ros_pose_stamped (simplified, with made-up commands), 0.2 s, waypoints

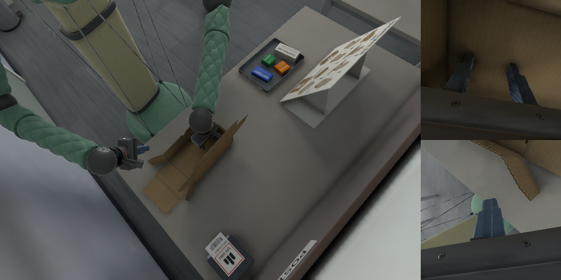R 495 -328 106, -2 59 -81, 47 -71 -52, 0. L 653 -145 15, 0 0 -100, -9 -100 0, 50. Base. Camera 941 -374 929, -29 25 -93, 80 59 -9
right_pose: {position: {x: 0.4952, y: -0.3283, z: 0.1065}, orientation: {x: -0.922, y: -0.236, z: -0.064, w: 0.301}}
right_gripper: {position: 0.0000}
left_pose: {position: {x: 0.6526, y: -0.1449, z: 0.0149}, orientation: {x: -0.999, y: 0.045, z: 0.000, w: 0.000}}
left_gripper: {position: 0.0501}
base: {forward: 0.0000, left: 0.0000, turn_left: 0.000}

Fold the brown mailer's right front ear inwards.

right_pose: {position: {x: 0.4890, y: -0.3375, z: 0.0953}, orientation: {x: -0.934, y: -0.162, z: -0.050, w: 0.314}}
left_pose: {position: {x: 0.6526, y: -0.1448, z: 0.0066}, orientation: {x: -0.999, y: 0.045, z: 0.001, w: 0.001}}
left_gripper: {position: 0.0503}
